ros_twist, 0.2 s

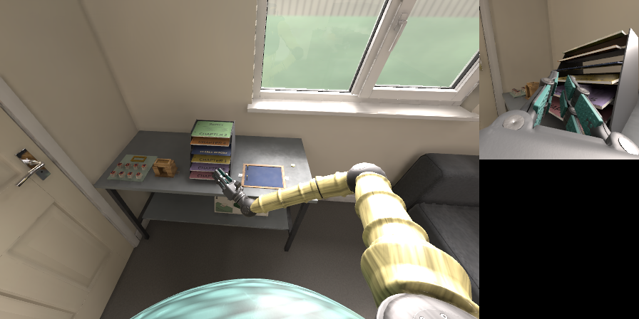R 786 -33 103, 80 53 26, 59 -72 -36, 16. Base. Head -11 43. Camera 132 -17 808, 72 -14 -68, -19 -98 0

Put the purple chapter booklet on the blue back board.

twist: {linear: {x: 0.002, y: -0.001, z: -0.014}, angular: {x: 0.60, y: 0.28, z: -0.25}}
gripper: {position: 0.016}
cmd_vel: {linear: {x: 0.000, y: 0.000}, angular: {z: 0.00}}
head: {pan: 0.00, tilt: 0.00}
